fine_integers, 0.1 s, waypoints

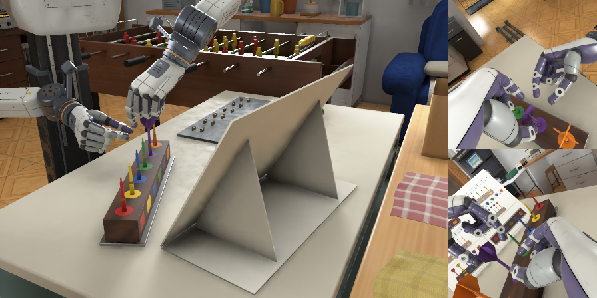R 446 -47 106, 62 73 -27, 76 -65 0, 7, tips 15 31 124, 15 63 126, 7 43 74, -10 40 66, -22 39 59. L 484 -13 143, -26 -2 -96, -18 98 3, 28, tips 15 -17 124, 15 -77 126, 6 -43 74, -10 -41 64, -22 -39 59. Base. Camera 1279 -425 448, -72 57 -40, 62 78 0
44605,-4719,10557,-19658,-9127,-14888,734,1550,3069,12431,1537,6304,12569,654,4301,7385,-1019,3990,6566,-2166,3947,5936,48352,-1288,14347,2727,-28631,-142,2801,1522,-1699,12409,1489,-7661,12566,638,-4340,7354,-1001,-4108,6432,-2168,-3904,5903,0,0,0

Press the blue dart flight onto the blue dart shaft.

44588,-4706,10614,-19658,-9128,-14888,776,1548,3078,12431,1576,6267,12583,647,4314,7305,-1021,3992,6546,-2148,3918,5946,48417,-1316,14370,2840,-28610,-155,2756,1488,-1721,12440,1527,-7693,12542,639,-4340,7341,-999,-3992,6581,-2148,-3913,5931,-6,12,-4
